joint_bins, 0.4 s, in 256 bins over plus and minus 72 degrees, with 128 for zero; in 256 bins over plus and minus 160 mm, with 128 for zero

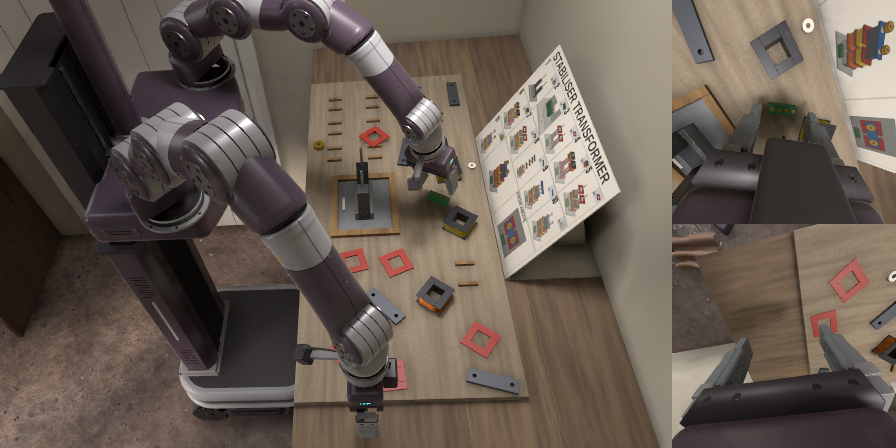R joints 43 47 5 89 0 39 -43, 398 -504 139, 0 0 -100, 0 100 0, 94. L joints -26 60 9 71 -24 35 102, 560 3 80, 21 16 -96, 82 -56 9, 62. Torso joints 813. Base. Camera 428 -837 1007, -8 62 -78, 100 1 -9

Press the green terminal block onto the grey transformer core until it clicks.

128 128 128 128 128 128 128 255 128 137 129 121 125 126 132 168 128 128 128 128
